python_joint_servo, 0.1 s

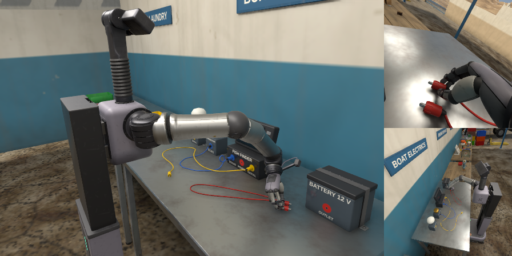R joints 97 35 37 67 98 94 9, 470 -378 840, 7 -41 -91, -92 -38 10, 9, tips 13 28 104, 19 50 105, 5 51 105, -8 34 49. Torso joints 783. Base. Camera -225 -964 1433, 47 82 -31, 86 -51 -5
arm.servo_j([1.699, 0.608, 0.651, 1.163, 1.715, 1.635, 0.163])
arm.gripper.move(0.009)
arm.move_thumb(0.013, 0.028, 0.104)
arm.move_index(0.019, 0.050, 0.105)
arm.move_middle(0.005, 0.051, 0.105)
arm.move_ring(-0.008, 0.034, 0.049)
torso.move(0.783)
base.move(0.000, 0.000, 0.000)

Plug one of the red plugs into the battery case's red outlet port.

arm.servo_j([1.878, 0.759, 0.589, 1.426, 1.565, 1.552, 0.117])
arm.gripper.move(0.000)
arm.move_thumb(0.014, 0.042, 0.100)
arm.move_index(0.018, 0.043, 0.103)
arm.move_middle(0.005, 0.045, 0.103)
arm.move_ring(-0.008, 0.035, 0.048)
